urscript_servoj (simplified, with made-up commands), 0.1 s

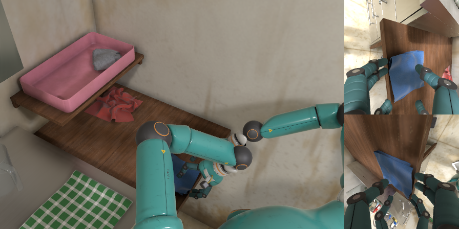R joints 100 60 -99 105 -63 20 -10, 497 -22 866, 13 70 -70, -56 -53 -64, 55, tips 0 -37 145, 12 35 147, -12 36 146. L joints 116 19 -102 97 -96 100 142, 433 48 868, 30 58 -76, 66 45 60, 58, tips 0 38 145, 12 -37 146, -12 -37 146. Torso joints 444. Base. Camera -221 311 1848, 70 -22 -68, -28 -96 2
right: servoj([1.7399, 1.0509, -1.7349, 1.8275, -1.0991, 0.3512, -0.1717])
right: rq_move(143)
right: set_thumb([0.000, -0.037, 0.145])
right: set_index([0.012, 0.035, 0.147])
right: set_middle([-0.012, 0.036, 0.146])
left: servoj([2.0270, 0.3268, -1.7888, 1.6944, -1.6831, 1.7394, 2.4827])
left: rq_move(138)
left: set_thumb([0.000, 0.038, 0.145])
left: set_index([0.012, -0.037, 0.146])
left: set_middle([-0.012, -0.037, 0.146])
set_torso([0.444])
set_base([0.000, 0.000, 0.0000])

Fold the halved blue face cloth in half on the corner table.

right: servoj([1.7083, 1.0447, -1.7084, 1.8234, -1.0801, 0.3548, -0.2059])
right: set_thumb([0.000, -0.037, 0.146])
right: set_index([0.012, 0.036, 0.147])
left: servoj([2.0526, 0.2867, -1.8312, 1.6603, -1.6369, 1.7225, 2.5922])
left: rq_move(137)
left: set_middle([-0.012, -0.037, 0.147])
